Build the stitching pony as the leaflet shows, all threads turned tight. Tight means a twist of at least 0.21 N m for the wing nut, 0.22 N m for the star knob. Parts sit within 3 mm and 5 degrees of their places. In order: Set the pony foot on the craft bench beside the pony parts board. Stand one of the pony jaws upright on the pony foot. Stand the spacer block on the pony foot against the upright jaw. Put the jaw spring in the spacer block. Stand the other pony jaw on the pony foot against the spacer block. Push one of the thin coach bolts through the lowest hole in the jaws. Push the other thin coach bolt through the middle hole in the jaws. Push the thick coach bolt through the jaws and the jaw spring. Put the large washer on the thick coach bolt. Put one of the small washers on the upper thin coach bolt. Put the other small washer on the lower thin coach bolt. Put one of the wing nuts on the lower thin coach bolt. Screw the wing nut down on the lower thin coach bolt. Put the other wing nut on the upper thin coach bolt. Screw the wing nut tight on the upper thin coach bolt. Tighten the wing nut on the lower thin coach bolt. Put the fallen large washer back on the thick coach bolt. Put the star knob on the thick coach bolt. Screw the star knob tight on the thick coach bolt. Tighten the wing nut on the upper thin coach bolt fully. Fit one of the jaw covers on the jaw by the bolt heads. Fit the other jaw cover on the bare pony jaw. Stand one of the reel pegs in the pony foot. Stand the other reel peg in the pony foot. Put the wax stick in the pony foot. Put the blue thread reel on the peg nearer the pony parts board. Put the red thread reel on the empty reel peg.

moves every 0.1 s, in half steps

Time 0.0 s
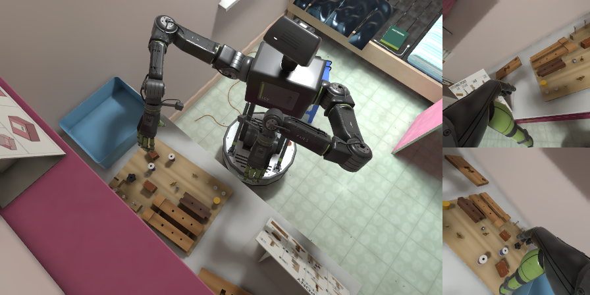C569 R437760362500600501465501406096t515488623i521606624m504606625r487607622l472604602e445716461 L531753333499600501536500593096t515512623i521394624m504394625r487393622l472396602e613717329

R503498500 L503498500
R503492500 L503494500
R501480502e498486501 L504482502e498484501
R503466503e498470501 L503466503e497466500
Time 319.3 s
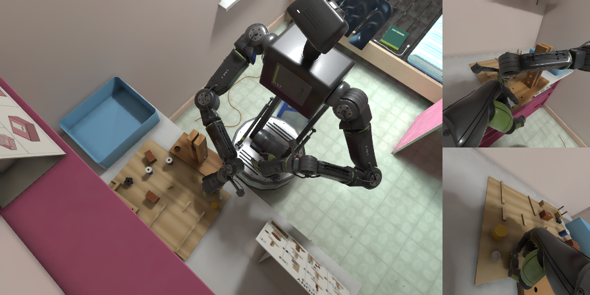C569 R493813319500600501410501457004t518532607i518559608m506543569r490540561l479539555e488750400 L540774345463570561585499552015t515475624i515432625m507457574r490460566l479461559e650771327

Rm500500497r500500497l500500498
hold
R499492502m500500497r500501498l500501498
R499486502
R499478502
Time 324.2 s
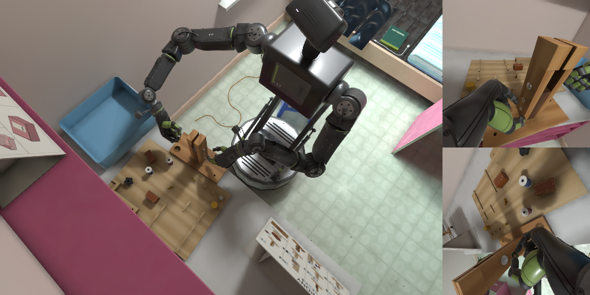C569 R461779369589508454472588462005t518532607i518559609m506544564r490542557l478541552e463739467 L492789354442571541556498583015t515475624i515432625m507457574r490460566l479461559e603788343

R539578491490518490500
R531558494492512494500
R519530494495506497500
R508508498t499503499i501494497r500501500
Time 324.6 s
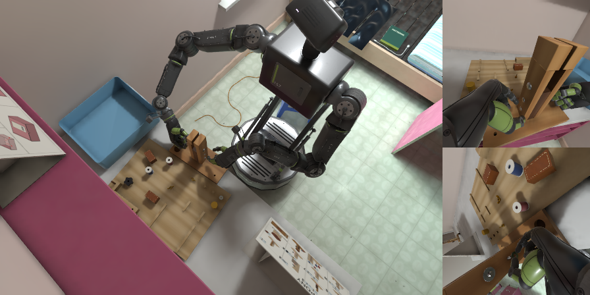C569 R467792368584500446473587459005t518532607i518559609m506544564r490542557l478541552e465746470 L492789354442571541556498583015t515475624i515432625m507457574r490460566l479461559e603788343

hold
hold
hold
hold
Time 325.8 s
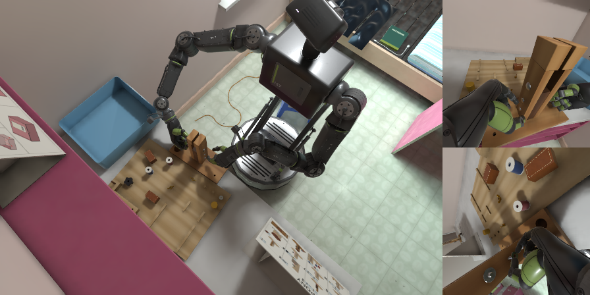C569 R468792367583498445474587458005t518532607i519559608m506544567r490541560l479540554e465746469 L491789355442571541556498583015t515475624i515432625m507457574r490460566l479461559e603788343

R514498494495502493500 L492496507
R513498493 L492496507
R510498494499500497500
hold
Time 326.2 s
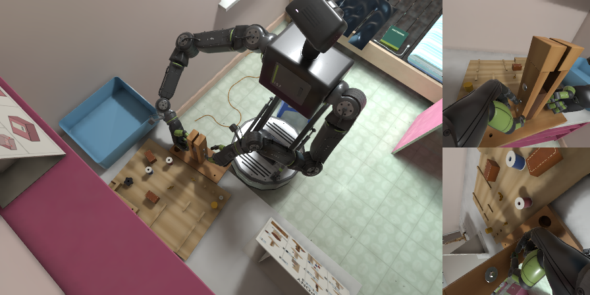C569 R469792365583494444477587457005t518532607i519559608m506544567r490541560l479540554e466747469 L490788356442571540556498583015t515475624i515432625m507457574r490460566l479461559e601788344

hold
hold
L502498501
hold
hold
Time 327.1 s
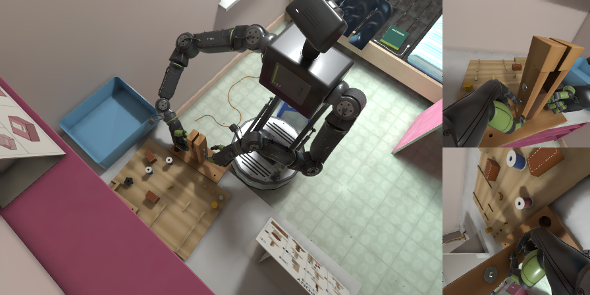C569 R470792366583494445477587456005t518532607i519559608m506544567r490541560l479540554e466747469 L490788356442571540556498583015t515475624i515432625m507457574r490460566l479461559e601788344

R509498496
R509498496
R509498496
R511498497
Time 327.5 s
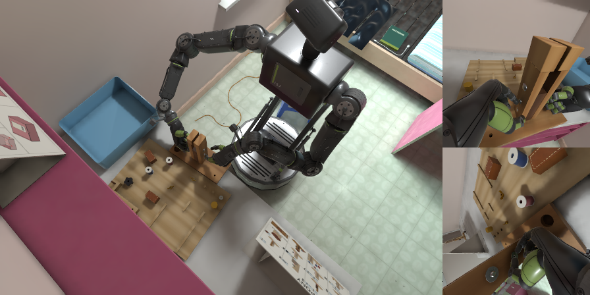C569 R471792365583494445477587456005t518532607i519559608m506544567r490541560l479540554e466748468 L490788356442571540556498583015t515475624i515432625m507457574r490460566l479461559e601788344

R512498495
R509498496
R506496497
hold
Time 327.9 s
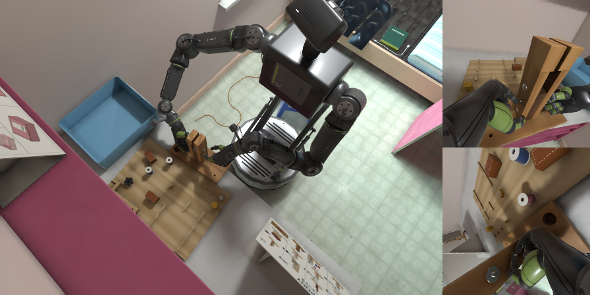C569 R472792364583494445477587456005t518532607i519559608m506544567r490541560l479540554e466748468 L490788356442571540556498583015t515475624i515432625m507457574r490460566l479461559e601788344

hold
hold
hold
Ri500497499m500500501r500500501l500500501
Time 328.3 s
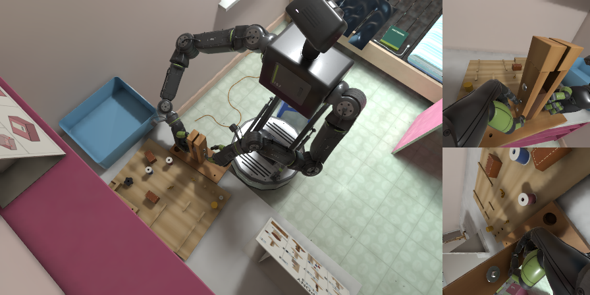C569 R472792364583494445477587456005t518532607i519559608m506544567r490541560l479540554e466748468 L490788356442571540556498583015t515475624i515432625m507457574r490460566l479461559e601788344

Rt500501499i500499499r500500501l500500501
Rt500499500i500501500m500500499r500500499l500500499
Rt500496501i500503500m500500499r500500499l500500499
Rt500494501i500505500
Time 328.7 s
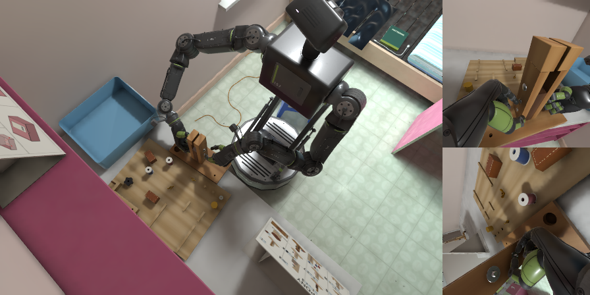C569 R472792364583494445477587456006t518531607i518560608m506544567r490541559l478540554e466748468 L490788356442571540556498583015t515475624i515432625m507457574r490460566l479461559e601788344

Rt500493501i499511500m500499503r500500502l500500502
Ri498510499m500499505r500498503l501499504
Rt499498499i498509499m500500506r500498503
Rm500500504r500499503l501499503
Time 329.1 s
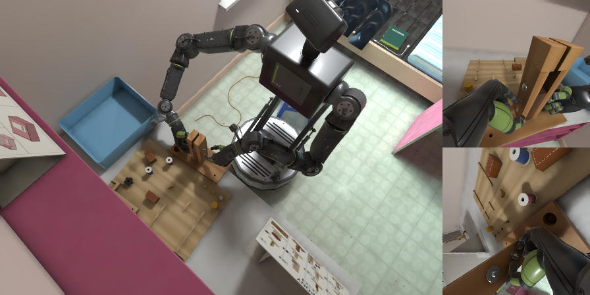C569 R472792364583494445477587456018t517524608i517571607m506543571r490540562l479539557e466748468 L490788356442571540556498583015t515475624i515432625m507457574r490460566l479461559e601788344

Ri500499500l500500502
Rm500500501r500500502 L504496500
Ri500497501r500500502 L512498495
R501498503i500498500m500500501l500500501 L523498487
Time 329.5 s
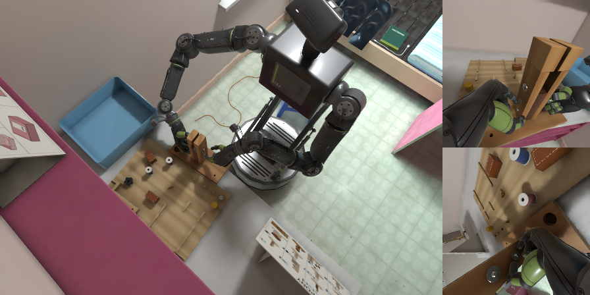C569 R472792364583494445477587456018t517524607i517570608m506544574r490539565l479539559e466748468 L490788356442571540556498583015t515475624i515432625m507457574r490460566l479461559e601788344

R483494514i500499500r500501501 L537498474
R464486528 L545496463
R464462546503498504500 L553498456
R477436560505498507500 L558498452
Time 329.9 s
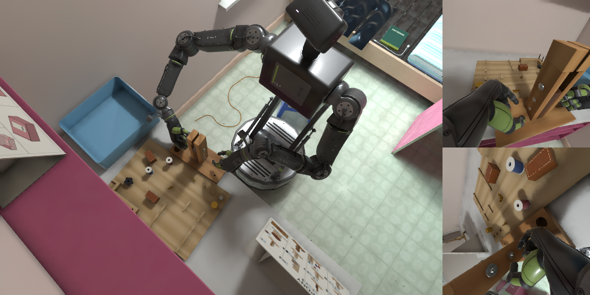C569 R466788370584496446476587457017t517525607i517569608m506543574r490540566l478539560e465745472 L499788348442571540555498583015t515475624i515432625m507457574r490460566l479461559e611788340

R493420564508498511500 L550496457
R504416564511498513500 L538496468e540486476
R507408558513498514500 L520498484
R505406550516498517500 L507498495
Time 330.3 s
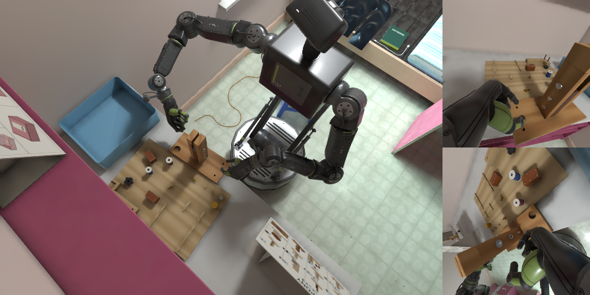C569 R466771383584508446469588463017t517525607i517569608m506543574r490540566l478539560e467732486 L507788341442570540555498583015t515475624i515432625m507457574r490460566l479461559e620785335

R504408531518496521500 L503498499
R501412510521496525500
R498428483522498527500
R495446459523498528500e474486443
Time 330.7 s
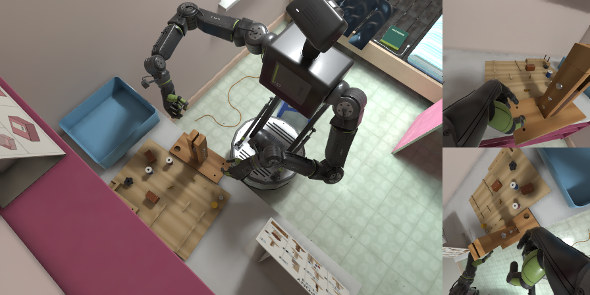C569 R465754386581530451454585476017t517525607i517569608m506543574r490540566l478539560e467725487 L507788341442571540555498583015t515475624i515432625m507457574r490460566l479461559e620785335

R495464438523498528500e468488417
R494478422522500527500e468486399
R495492413521502529500e474482393
R496496407521502529500e482480386
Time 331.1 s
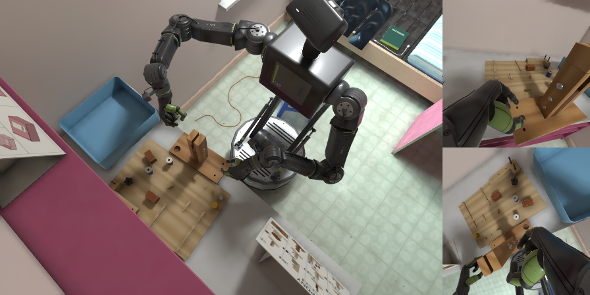C569 R462750371573554458437577490017t517525607i517569608m506543574r490540566l478539560e460722467 L507788341442571540555498583015t515475624i515432625m507457574r490460566l479461559e620785335

R499504404522500530500
R502510403520500531500
R503518406520502531500
R503522411520502531500
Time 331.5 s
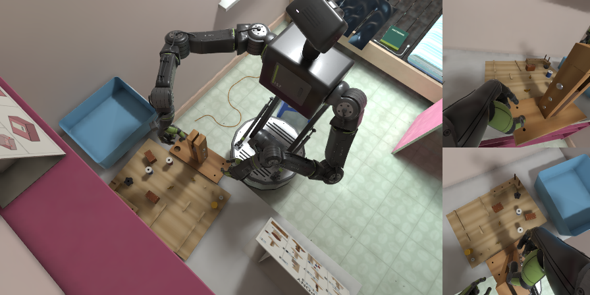C569 R461753351558575469421562501017t517525607i517569608m506543574r490540566l478539560e460717441 L507788341442571540555498583015t515475624i515432625m507457574r490460566l479461559e620785335

R507524415519502533500
R510526422517502532500
R512532431517502532500
R514534440519500533500
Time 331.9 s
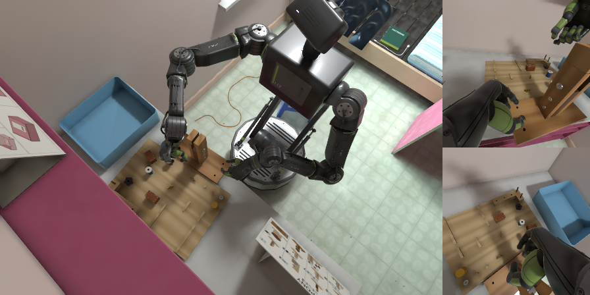C569 R461760334539590480409541509017t517525607i517569608m506543574r490540566l478539560e467714418 L507788341442571540555498583015t515475624i515432625m507457574r490460566l479461559e620785335

R519538449519500533500
R521542457517500532500
R526544469514500533500e547506439
R529544479514498533500
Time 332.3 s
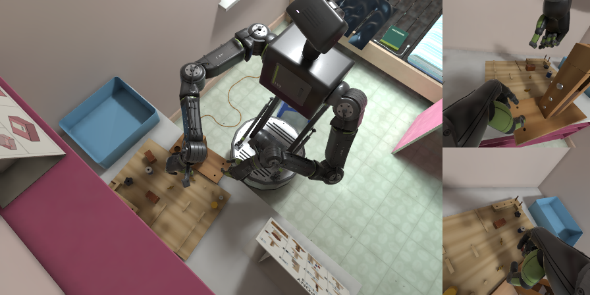C569 R464769325516598493402517513017t517525607i517569608m506543574r490540566l478539560e477715402 L507788340442570540555498583015t515475624i515432625m507457574r490460566l479461559e620785335

R528536490513498527500
R523528499510500519500
R514514503505500512500
hold
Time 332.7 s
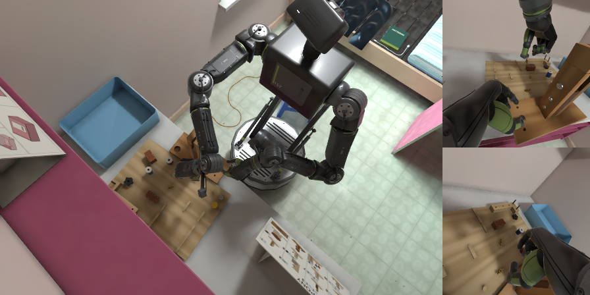C569 R468775323500600501401500513017t517525607i517569608m506543574r490540566l478539560e483717396 L508788340442570540555498583015t515475624i515432625m507457574r490460566l479461559e620785335

hold
hold
hold
hold
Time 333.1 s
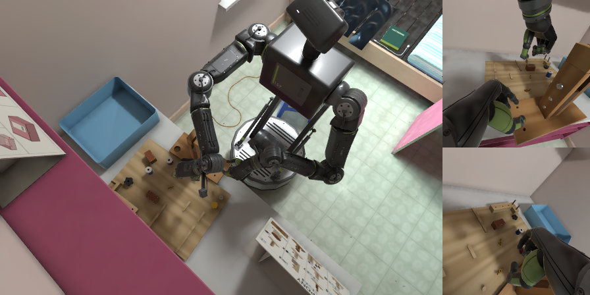C569 R468775324500600501401500512017t517525607i517569608m506543574r490540566l478539560e483717396 L507788340442570540555498583015t515475624i515432625m507457574r490460566l479461559e620785335

R501500503 L499498502
R500500504 L498498504
hold
hold
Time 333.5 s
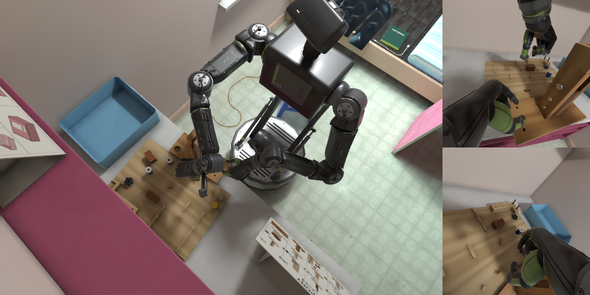C569 R468776324500600501401500512017t517525607i517569608m506543574r490540566l478539560e483717396 L507788341442570540555498583015t515475624i515432625m507457574r490460566l479461559e620785335

hold
hold
B498500505
B491501519
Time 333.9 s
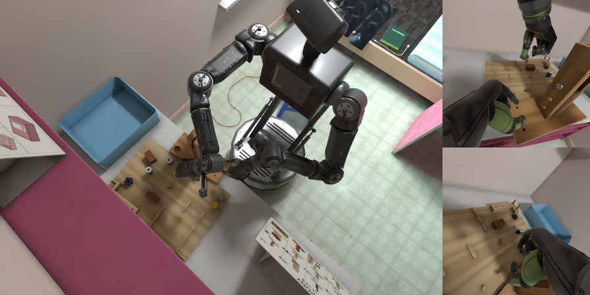C569 R469776323500600501401500512017t517525607i517569608m506543574r490540566l478539560e483717396 L508788340441570540555498583015t515475624i515432625m507457574r490460566l479461559e620785335

B482501537
B476501551
B473502557
B474502553
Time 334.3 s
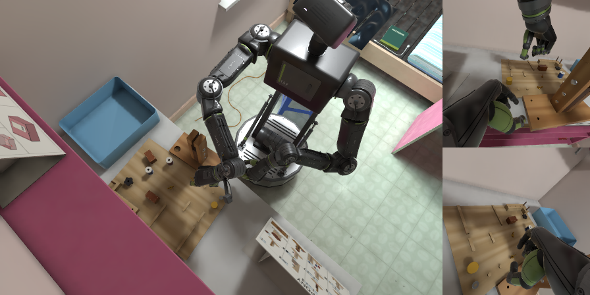C569 R490775315500600501400500498017t517525607i517569608m506543574r490540566l478539560e494717389 L527788338436570532543499590015t515475624i515432625m507457574r490460566l479461559e639785348

B480501541
B490500522
hold
hold
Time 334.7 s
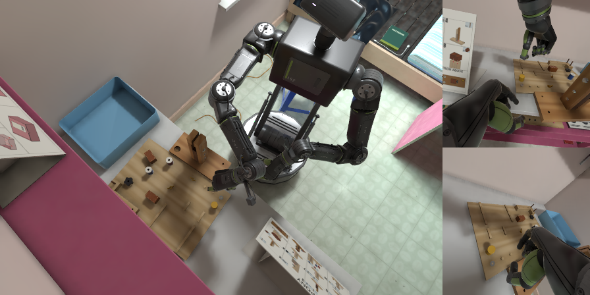C569 R503775312500600501400500490017t517525607i517569608m506543574r490540566l478539560e501717386 L537788337434570526536499593015t515475624i515432625m507457574r490460566l479461559e648785356

hold
hold
hold
hold
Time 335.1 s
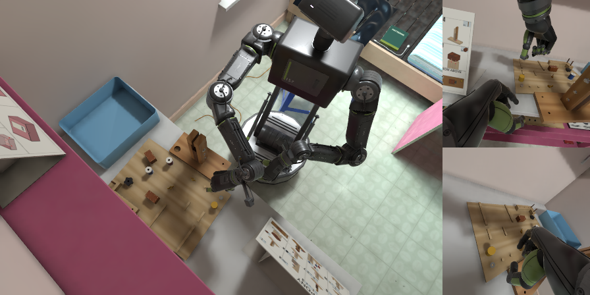C569 R503776312500600501400500490017t517525607i517569608m506543574r490540566l478539560e501717386 L537788337434570527536498593015t515475624i515432625m507457574r490460566l479461559e648785356

hold
hold
hold
hold
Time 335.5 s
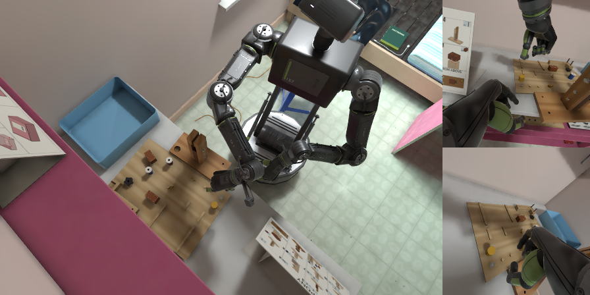C569 R502776312500600501400500491017t517525607i517569608m506543574r490540566l478539560e501717386 L537788337434570527536498593015t515475624i515432625m507457574r490460566l479461559e648785356

hold
hold
R497520503497496500500
R495546503496492502500
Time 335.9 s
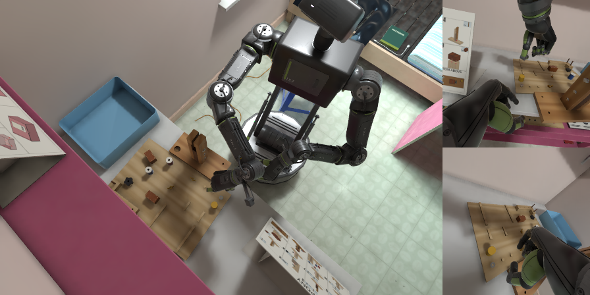C569 R503777312500600500401500489017t517525607i517569608m506543574r490540566l478539560e500718386 L537788337434570527536498593015t515475624i515432625m507457574r490460566l479461559e648785356

R495568503496494502500
R497580500
R500586500
R503582503501502498500e522542490
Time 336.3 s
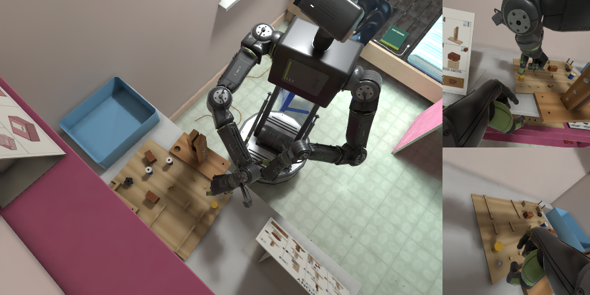C569 R502794312500600499401499487017t517525607i517569608m506543574r490540566l478539560e501728386 L537788337434570527536498593015t515475624i515432625m507457574r490460566l479461559e648785356

R503566503501506498500
R503544503503508500500
R503522503
hold
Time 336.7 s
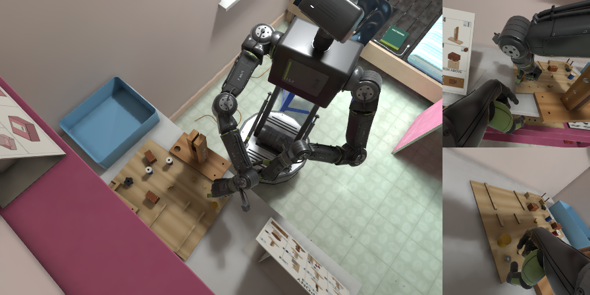C569 R502805312500600501400500491017t517525607i517569608m506543574r490540566l478539560e506734384 L537788337434570527536498593015t515475624i515432625m507457574r490460566l479461559e648786356

R500498503
hold
hold
hold
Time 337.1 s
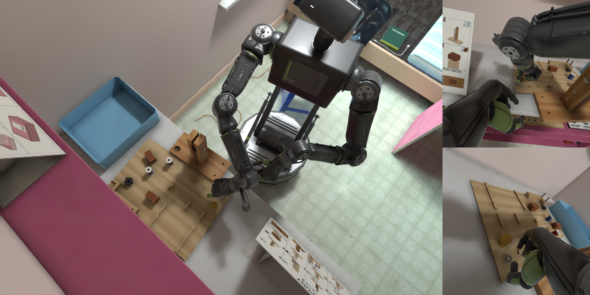C569 R502806312500600501400500491017t517525607i517569608m506543574r490540566l478539560e506734384 L537788337434570527536498593015t515475624i515432625m507457574r490460566l479461559e648786356

hold
hold
hold
hold
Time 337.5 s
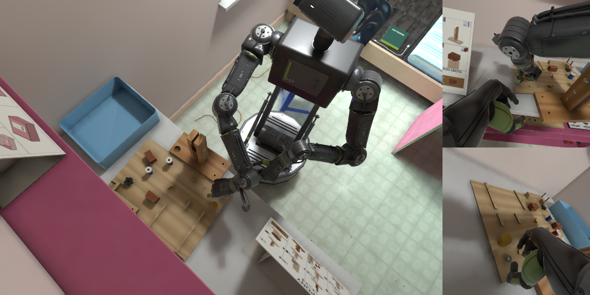C569 R502806312500600501400500491017t517525607i517569608m506543574r490540566l478539560e506734384 L537788337434570527536498593015t515475624i515432625m507457574r490460566l479461559e648786356

hold
hold
hold
hold
